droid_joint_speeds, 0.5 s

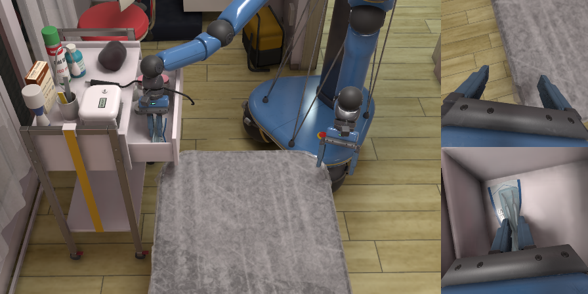R joints -12 61 42 19 -83 136, 773 9 571, 25 39 -89, 84 -55 -1, 17. L joints 40 -3 144 0 -105 171, 368 456 561, 45 38 -81, 53 -84 -9, 94. Torso joints 219. Camera 1261 1118 1791, -38 -56 -73, -83 56 0

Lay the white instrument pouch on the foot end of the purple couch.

[-0.01, 0.10, 0.25, -0.03, -0.31, 0.11, 0.88, 0.00, 0.00, 0.00, 0.00, 0.00, 0.00, 0.00, 0.000]
